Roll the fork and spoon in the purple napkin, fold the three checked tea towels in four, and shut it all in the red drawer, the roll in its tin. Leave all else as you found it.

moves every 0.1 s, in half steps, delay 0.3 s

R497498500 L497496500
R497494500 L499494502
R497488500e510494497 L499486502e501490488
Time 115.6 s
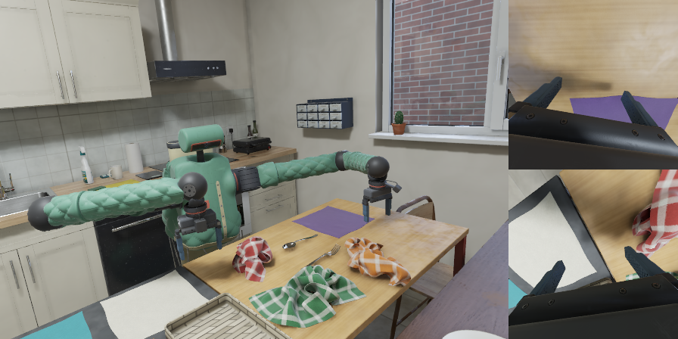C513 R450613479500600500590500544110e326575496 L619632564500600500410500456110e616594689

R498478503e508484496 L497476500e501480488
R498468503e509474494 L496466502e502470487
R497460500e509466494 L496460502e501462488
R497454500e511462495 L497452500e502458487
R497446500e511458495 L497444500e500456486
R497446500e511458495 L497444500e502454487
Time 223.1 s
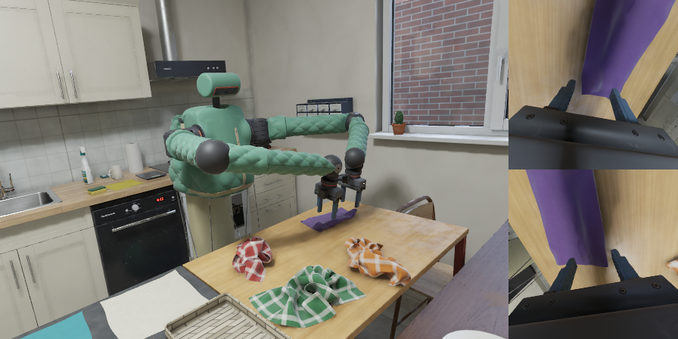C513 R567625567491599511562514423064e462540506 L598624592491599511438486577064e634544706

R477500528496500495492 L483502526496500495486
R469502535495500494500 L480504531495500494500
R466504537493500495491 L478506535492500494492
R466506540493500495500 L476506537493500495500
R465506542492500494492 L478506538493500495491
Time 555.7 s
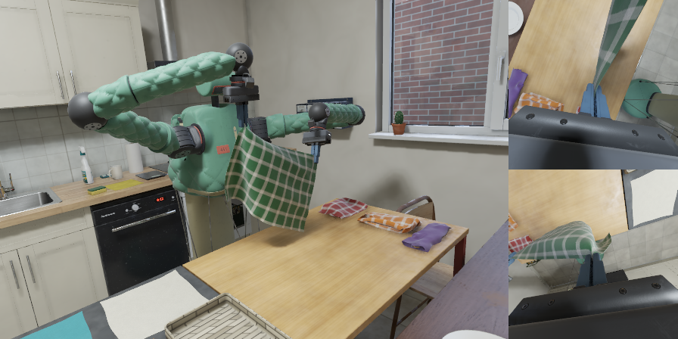C513 R489522518496600507420501440002e370496506 L557569572481590461424512564002e634534699

R474544528508464501500e489526496 L493480543519508488500
R475546530508464501500 L490478543520506490500
R478546530508464501500 L489480542519506491500
R478548530510464499500 L490482543518508490500
R478546530510466499500 L492482542519508488500
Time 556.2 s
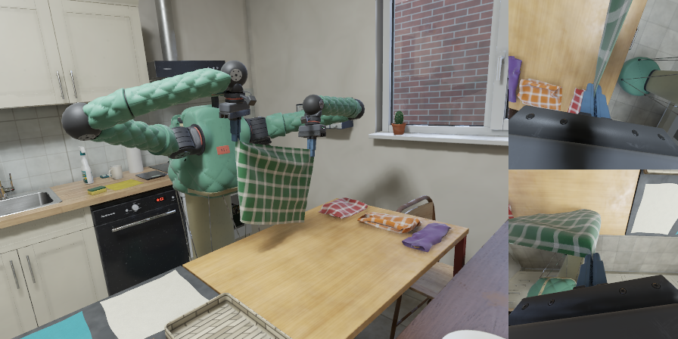C513 R482534524492599510445504417002e364504505 L555564583489597478430508571002e633526699

R478542527507468499500 L490480538518506490500
R482534521506472500500 L491484532515506492500
R486526518506478500500 L494486527510506494500
R490518516503484500500 L497490521509504495500
R494508511502490499500 L499494514
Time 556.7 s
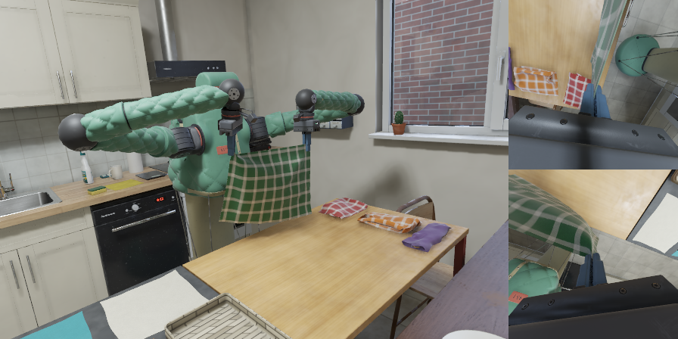C513 R476547531489598515474511404002e360512504 L553560593497600495435502576002e632520695

R497502505
hold
hold
hold
hold
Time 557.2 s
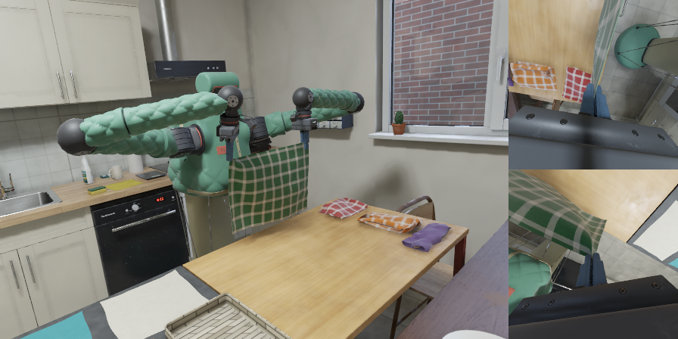C513 R475551533488598516484514402002e358516504 L552558597500600500437500577002e631517694

hold
hold
hold
hold
hold
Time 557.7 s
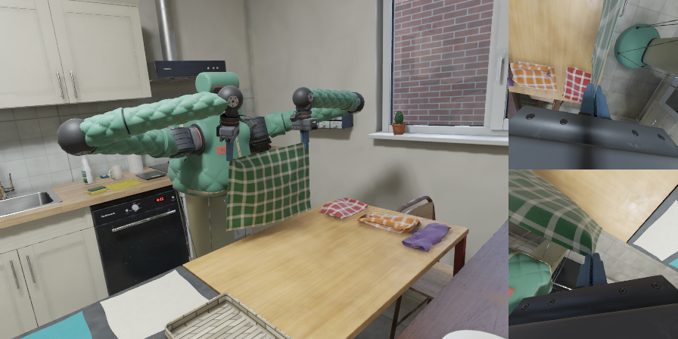C513 R475551533488598516484514402002e358516504 L552558597500600500437500577002e631517694

hold
hold
hold
hold
hold
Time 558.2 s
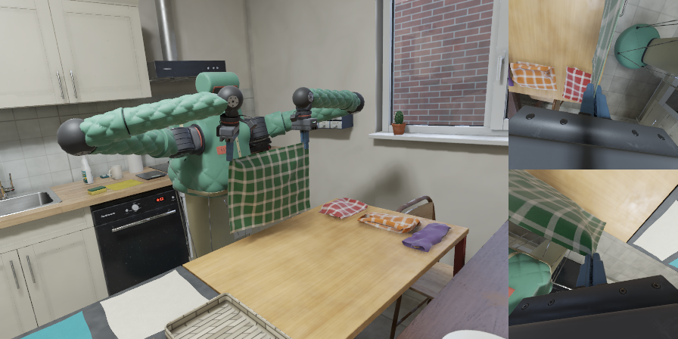C513 R475551533488598516484514402002e358516504 L552558597500600500437500577002e631517694

hold
hold
hold
hold
hold
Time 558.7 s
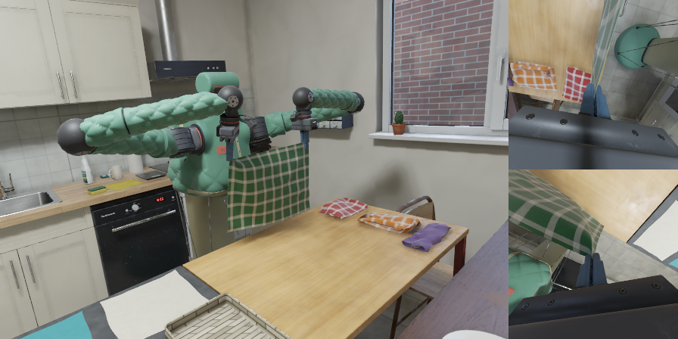C513 R475551533488598516484514402002e358516504 L552558597500600500437500577002e631517694

hold
hold
hold
hold
hold
hold
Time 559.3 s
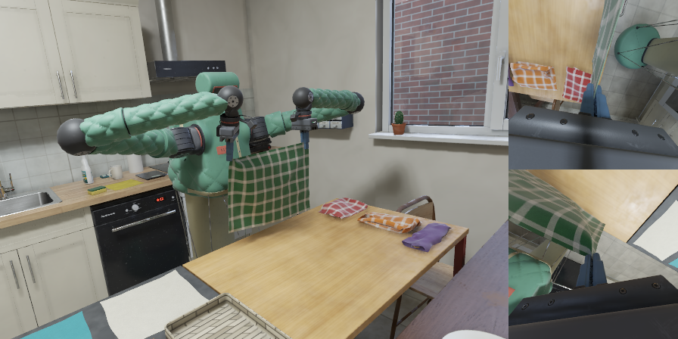C513 R475551533488598516484514402002e358516504 L552558597500600500437500577002e631517694

R501502502498500501500 L501502504
R501512502e513498497 L500510503
R501520502 L501516502
R504524502 L503518500
R504534502 L503524500e502514496
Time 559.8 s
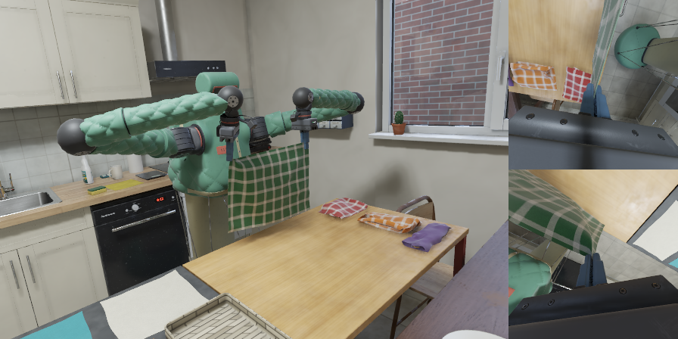C513 R475552533488598516484514402002e358516504 L552558597500600500437500577002e631517694

R506542500500502503500 L503530500e502514496
R509544492501502504500 L508536493503500500500
R514540485501500504500 L514538485504500502500
R517540483503500503500 L517536483504502505500
R517540483504500505500 L517536483504500505500
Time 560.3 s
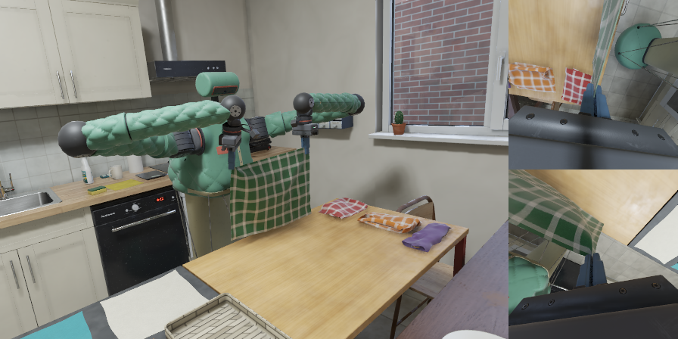C513 R476560533487598516483514402002e359518503 L553565596500600500437500577002e632520694

R515536481504500505500 L517536483504500505500
R515536481503500503500 L517536483504500505500
R518538479503500503500e530512489 L520534480504500505500
R523538475503500503500e536510490 L524536476503500503500e501520480
R526536472503498503500e539514487 L527538473503500503500
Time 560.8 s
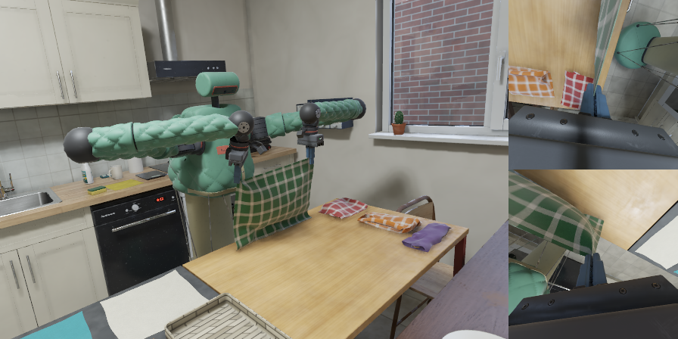C513 R480572528483596520482517403002e364522501 L557575591497600505437494577002e632526690

R525538470e538514488 L527536471503500503500
R525538470501500502500 L526536472505500503500
R525536470501500502500 L526536472505500503500
R525536470503500503500 L526536472503500503500
R526538472 L526536472503500503500
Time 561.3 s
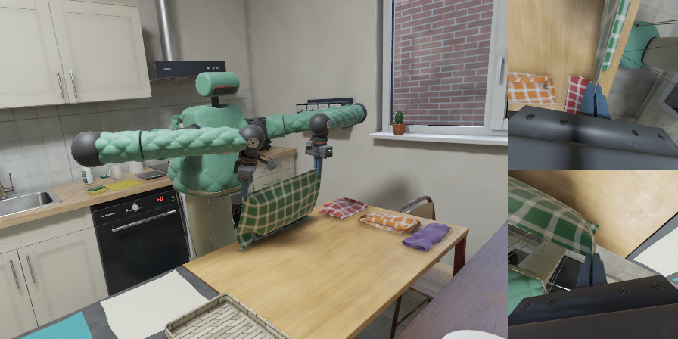C513 R486583520480595523482520404002e371525498 L563586583493599508437489577002e633531687

R526536472501500502500 L526536472503500503500
R525536470503500500500 L527534471503500503500
R526532466 L528530468503500503500e494514466
R529526464e549510492 L531524465
R531524462 L534520463501500502500
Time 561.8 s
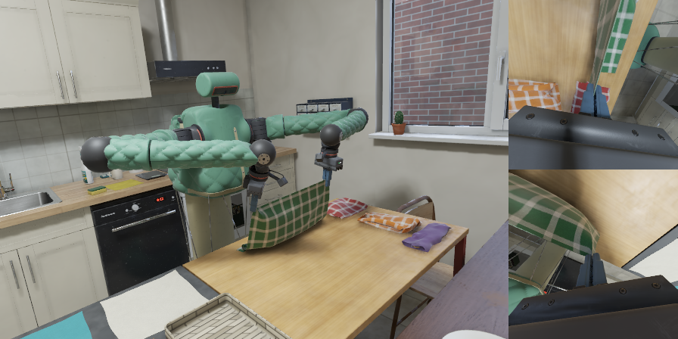C513 R493594512478594526482522404002e379530496 L570596575490599513438484577002e632537681

R534520463 L534518463
R532524461 L535522464501500502500
R532522461 L534520463
R531522462 L534520463
R532520464 L534518463500500500500
